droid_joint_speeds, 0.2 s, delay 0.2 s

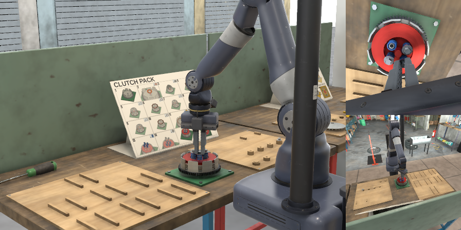R joints -14 27 111 0 42 -114, 393 85 950, 1 0 -100, -79 -61 -1, 9. Torso joints 547. Base. Camera -756 1048 1422, 78 -58 -23, -60 -80 -2

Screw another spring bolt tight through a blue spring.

[-0.01, 0.01, 0.00, -0.01, -0.01, 2.02, 1.00, -0.001, 0.000, 0.000, 0.00]
